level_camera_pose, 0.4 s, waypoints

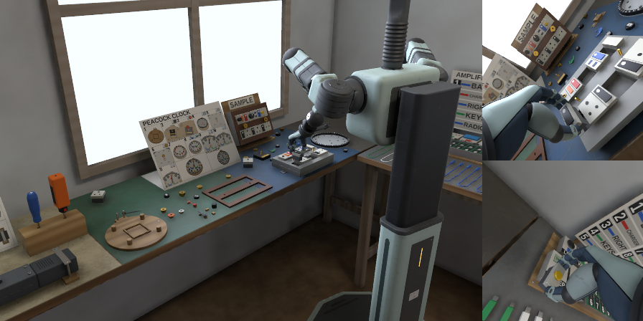R 811 689 1995, 0 100 0, 89 0 46, 40, tips 12 13 104, 20 65 105, 6 65 105, -8 36 47. L 227 705 1691, 0 100 -1, 68 -1 -73, 39, tips 13 -13 105, 20 -65 105, 5 -65 105, -9 -36 47. Base. Camera 800, -1 40 92, 100 2 0
R703672749500600500589500546040t500500500i500500500m500500500r500500500 L557676673500600499568499427039t500500500i500500500m500500500r500500500 B500500500

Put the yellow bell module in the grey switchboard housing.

R703672749500600500589500546024t502523495i499489498m500490497 L556677673500600499568499427025t502476494i499511498m499511497
